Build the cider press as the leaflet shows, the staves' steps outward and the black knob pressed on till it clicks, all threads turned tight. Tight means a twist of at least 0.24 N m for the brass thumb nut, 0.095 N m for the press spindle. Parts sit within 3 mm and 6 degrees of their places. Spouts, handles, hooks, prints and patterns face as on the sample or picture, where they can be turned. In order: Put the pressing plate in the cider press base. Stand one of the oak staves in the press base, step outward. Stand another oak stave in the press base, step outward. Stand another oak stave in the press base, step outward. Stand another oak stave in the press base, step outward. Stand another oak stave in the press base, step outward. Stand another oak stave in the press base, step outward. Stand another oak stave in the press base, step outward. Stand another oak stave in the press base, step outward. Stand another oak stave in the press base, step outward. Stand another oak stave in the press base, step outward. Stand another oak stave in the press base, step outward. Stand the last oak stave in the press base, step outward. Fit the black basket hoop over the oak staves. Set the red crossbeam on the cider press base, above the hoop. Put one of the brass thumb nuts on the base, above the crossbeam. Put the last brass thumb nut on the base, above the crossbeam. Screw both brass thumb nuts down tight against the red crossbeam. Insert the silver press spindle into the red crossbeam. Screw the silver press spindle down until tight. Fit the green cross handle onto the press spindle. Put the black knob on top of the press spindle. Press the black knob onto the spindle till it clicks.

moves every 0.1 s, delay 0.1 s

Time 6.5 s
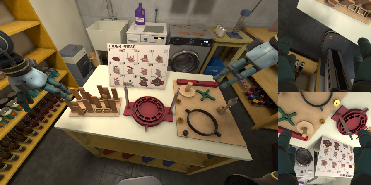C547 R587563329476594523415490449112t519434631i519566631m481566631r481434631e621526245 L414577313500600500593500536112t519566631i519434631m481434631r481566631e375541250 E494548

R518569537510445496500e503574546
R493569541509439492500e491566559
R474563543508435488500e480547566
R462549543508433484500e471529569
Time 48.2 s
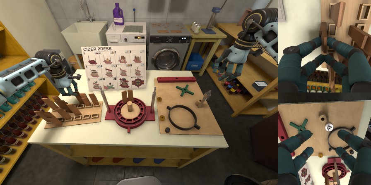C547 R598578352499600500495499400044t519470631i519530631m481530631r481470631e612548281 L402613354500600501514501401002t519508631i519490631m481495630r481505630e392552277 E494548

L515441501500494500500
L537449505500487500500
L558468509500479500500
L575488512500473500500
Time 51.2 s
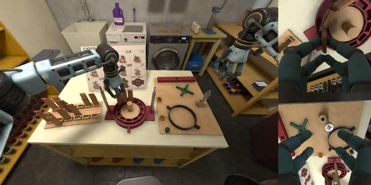C547 R598578352499600500495500400044t519470631i519530631m481530631r481470631e611548281 L469603343498600501586502448002t519508631i519490631m481495630r481505630e413546290 E494548

L498506498
L499505498
L499505499
hold
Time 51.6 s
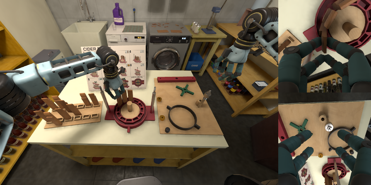C547 R598578352499600500495500400044t519470631i519530631m481530631r481470631e612548281 L468605343498600501586502448002t519508631i519490631m481495630r481505630e412547290 E494548

L499502499
hold
hold
hold
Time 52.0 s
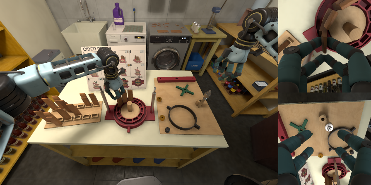C547 R598578352499600500495500400044t519470631i519530631m481530631r481470631e611548281 L468606343498600501586502448002t519508631i519490631m481495630r481505630e412547290 E494548

L499504499
L499509499
L499512498
L499512498
L499508498
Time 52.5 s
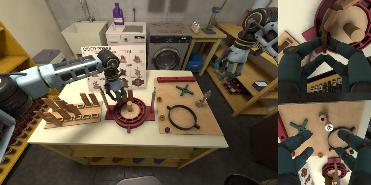C547 R598578352499600500495500400044t519470631i519530631m481530631r481470631e611548281 L468609343498600501586502448002t519508631i519490631m481495630r481505630e412548291 E494548

Lt500489495i500519490m500516491r500484491
Lt500496498i500507497m500506497r500494497
Lt500501500i500499500m500499500r500501500
L499500499t500503500i500497500m500497500r500503500
Lt500505500i500495500m500495500r500505500
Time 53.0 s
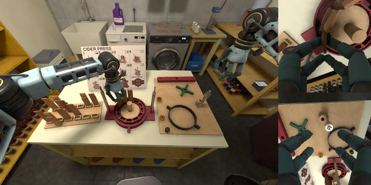C547 R598578352499600500495500400044t519470631i519530631m481530631r481470631e611548281 L468610343498600501586502448006t519510631i519488631m481493631r481507630e412549291 E494548

Lt500505500i500495500m500493500r500506500
Li500498500r500506501
hold
L499497499t500503500i500498500m500495501r500505501
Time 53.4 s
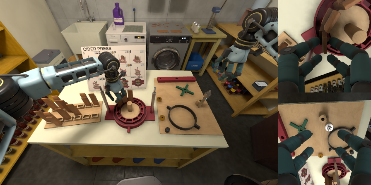C547 R598578352499600500495499400044t519470631i519530631m481530631r481470631e611548281 L468611343498600501586502448015t519515631i519484631m481487631r481513631e412549290 E494548

L499487499
L498475500501499500500
L492462509501494500500m500498500r500502500
L483458520500486500500
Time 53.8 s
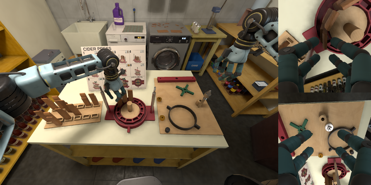C547 R598578352499600500495499400044t519470631i519530631m481530631r481470631e611548281 L468606343498600502586502449019t519518631i519483631m481483631r481517631e412548290 E494548

L470468536500474500500
L459484546500464499500
L449497540501453499500
L444503525501444499500
